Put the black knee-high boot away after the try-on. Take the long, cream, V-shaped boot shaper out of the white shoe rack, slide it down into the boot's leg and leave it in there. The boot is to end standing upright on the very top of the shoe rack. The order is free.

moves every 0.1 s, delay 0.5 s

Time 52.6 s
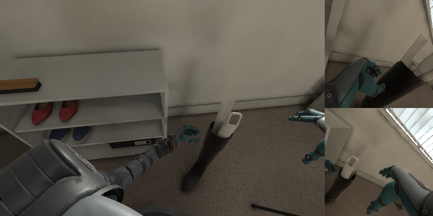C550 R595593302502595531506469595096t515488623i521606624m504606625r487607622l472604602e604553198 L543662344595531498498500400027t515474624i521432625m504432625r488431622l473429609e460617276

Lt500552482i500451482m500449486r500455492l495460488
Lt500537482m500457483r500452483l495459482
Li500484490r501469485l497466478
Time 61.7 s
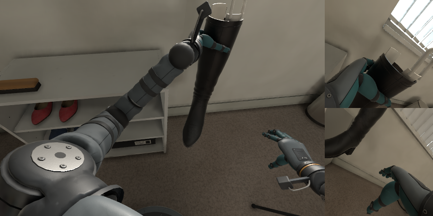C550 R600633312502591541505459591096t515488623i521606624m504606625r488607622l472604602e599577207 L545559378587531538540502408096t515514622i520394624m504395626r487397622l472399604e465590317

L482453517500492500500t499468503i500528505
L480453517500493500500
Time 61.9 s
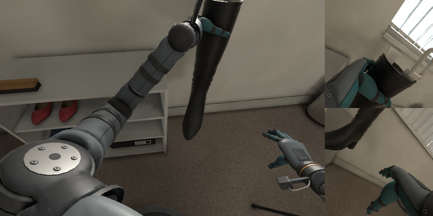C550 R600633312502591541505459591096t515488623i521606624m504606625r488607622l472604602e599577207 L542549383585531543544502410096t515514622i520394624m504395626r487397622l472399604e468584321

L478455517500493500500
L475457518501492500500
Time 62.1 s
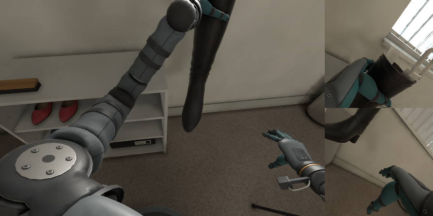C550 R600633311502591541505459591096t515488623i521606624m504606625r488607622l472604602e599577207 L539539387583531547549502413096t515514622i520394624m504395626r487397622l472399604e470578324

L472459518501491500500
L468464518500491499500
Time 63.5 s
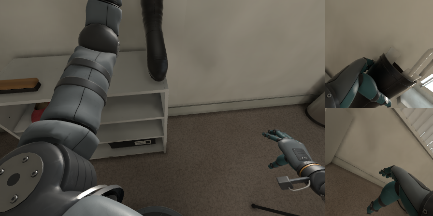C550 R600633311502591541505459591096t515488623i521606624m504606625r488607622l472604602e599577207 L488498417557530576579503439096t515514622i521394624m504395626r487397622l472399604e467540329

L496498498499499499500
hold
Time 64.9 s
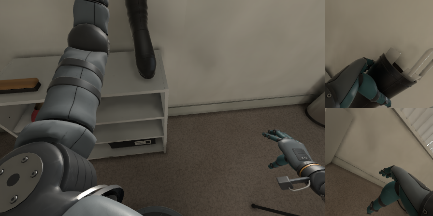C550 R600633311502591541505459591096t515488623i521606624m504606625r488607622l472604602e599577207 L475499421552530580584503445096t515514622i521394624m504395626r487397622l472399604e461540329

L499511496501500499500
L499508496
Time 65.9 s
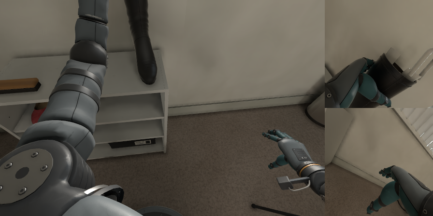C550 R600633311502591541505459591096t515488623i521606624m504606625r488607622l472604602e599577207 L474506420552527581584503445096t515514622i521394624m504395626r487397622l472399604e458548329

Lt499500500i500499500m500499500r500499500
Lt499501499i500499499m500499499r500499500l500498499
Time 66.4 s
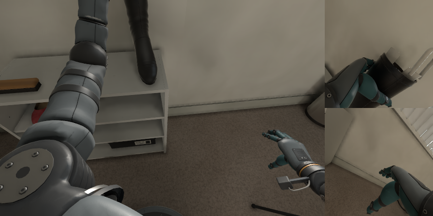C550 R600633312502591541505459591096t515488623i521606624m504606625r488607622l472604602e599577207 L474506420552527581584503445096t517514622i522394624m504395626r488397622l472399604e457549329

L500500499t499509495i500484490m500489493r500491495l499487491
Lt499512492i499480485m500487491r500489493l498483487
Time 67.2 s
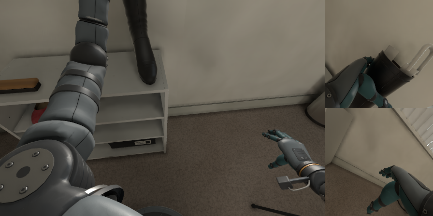C550 R600633312502591541505459591096t515488623i521606624m504606625r488607622l472604602e599577207 L474507420552527581584503445096t516527615i521377613m504381617r488384616l471384594e457549330

L498499494
L495499490
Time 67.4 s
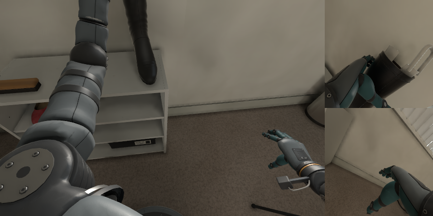C550 R600633312502591541505459591096t515488623i521606624m504606625r488607622l472604602e599577207 L474507420552527581584503445096t515528614i521375611m504378615r488380613l471382591e457549330

L491498485e488505498
L488498480
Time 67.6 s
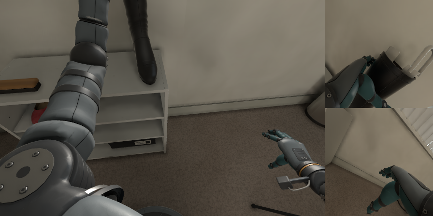C550 R600633312502591541505459591096t515488623i521606624m504606625r488607622l472604602e599577207 L474507420552527581584503445096t515528614i521378614m504378615r488378611l471382591e457549330

L485498475
L483498471
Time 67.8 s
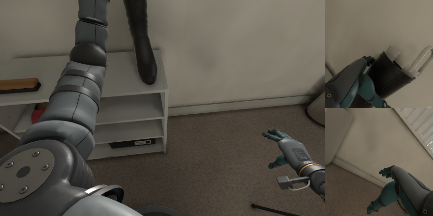C550 R600633312502591541505459591096t515488623i521606624m504606625r488607622l472604602e599577207 L474507420552527581584503445096t515528614i521379614m504378615r488378611l471382591e457550330

L481498469
L481498470
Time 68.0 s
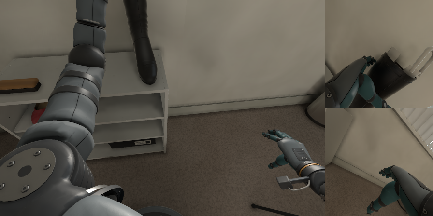C550 R600633312502591541505459591096t515488623i521606624m504606625r488607622l472604602e599577207 L473507417552527581584502445096t515528614i521379615m504378615r488377612l471382591e456551329

L484498473
L487498478e485502494
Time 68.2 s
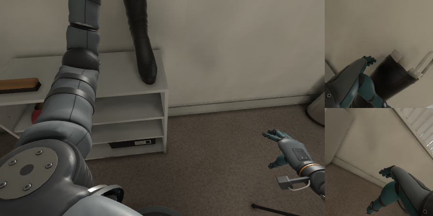C550 R600633312502591541505459591096t515488623i521606624m504606625r488607622l472604602e599577207 L469507413552527581584503445096t515528614i521379615m504378615r488377612l471382591e452552329

L493498487
hold
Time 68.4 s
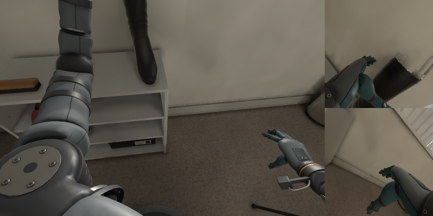C550 R600633312502591541505459591096t515488623i521606624m504606625r488607622l472604602e599577207 L465506407552527581584503445096t515528614i521379615m504378615r488377612l471382591e448554328

hold
hold
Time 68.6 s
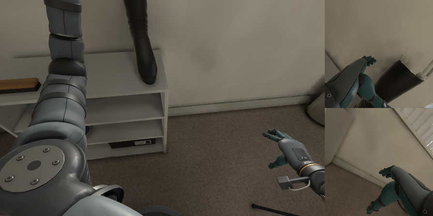C550 R600633312502591541505459591096t515488623i521606624m504606625r488607622l472604602e599577207 L461506400552527581584503445096t515528614i521379615m504378615r488377612l471382591e443556326

hold
hold
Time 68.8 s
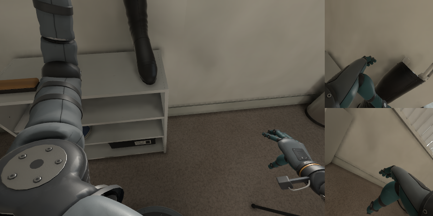C550 R600633312502591541505459591096t515488623i521606624m504606625r488607622l472604602e599577207 L459506396552527581584503445096t515528614i521379615m504378615r488377612l471382591e440557325

hold
L499500499
hold
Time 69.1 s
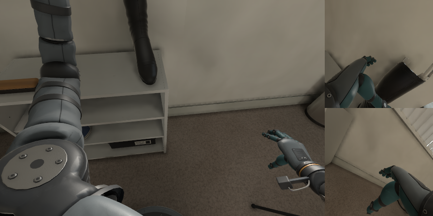C550 R600633312502591541505459591096t515488623i521606624m504606625r488607622l472604602e599577207 L459506396552527581584503445096t515528614i521379615m504378615r488377612l471382591e439557325

L500499499
hold
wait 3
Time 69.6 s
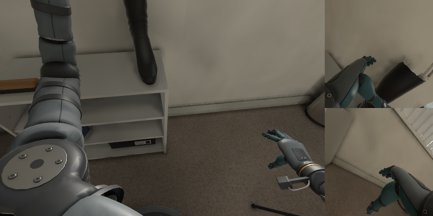C550 R600633312502591541505459591096t515488623i521606624m504606625r488607622l472604602e599577207 L459506396552527581584502445096t515528614i521379615m504378615r488377612l471382591e439557325

hold
hold
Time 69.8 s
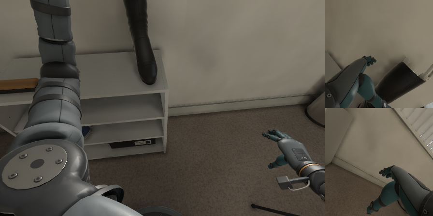C550 R600633312502591541505459591096t515488623i521606624m504606625r488607622l472604602e599577207 L459506396552527581584502445096t515528614i521379615m504378615r488377612l471382591e439557325

hold
hold
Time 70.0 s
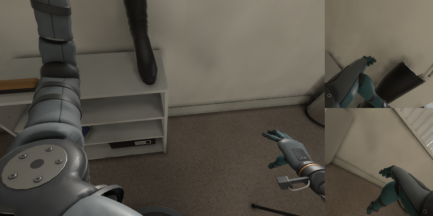C550 R600633312502591541505459591096t515488623i521606624m504606625r488607622l472604602e599577207 L459506396552527581584503445096t515528614i521379615m504378615r488377612l471382591e439557325

hold
hold
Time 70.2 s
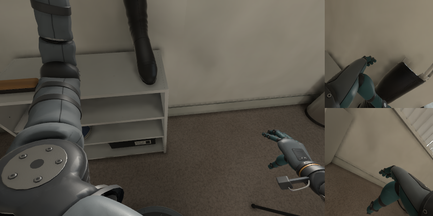C550 R600633312502591541505459591096t515488623i521606624m504606625r488607622l472604602e599577207 L459506396552527581584503445096t515528614i521379615m504378615r488377612l471382591e439557325

hold
hold
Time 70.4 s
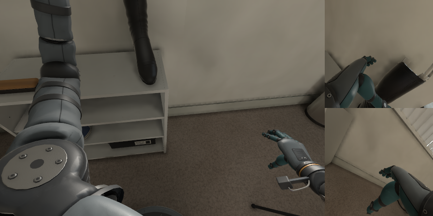C550 R600633312502591541505459591096t515488623i521606624m504606625r488607622l472604602e599577207 L459506396552527581584502445096t515528614i521379615m504378615r488377612l471382591e439557325

hold
hold
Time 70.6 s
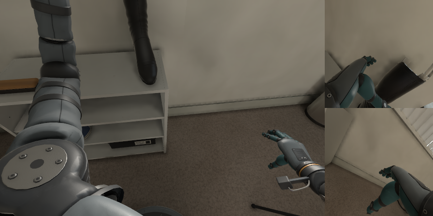C550 R600633312502591541505459591096t515488623i521606624m504606625r488607622l472604602e599577207 L459506396552527581584502445096t515528614i521379615m504378615r488377612l471382591e439557325

done
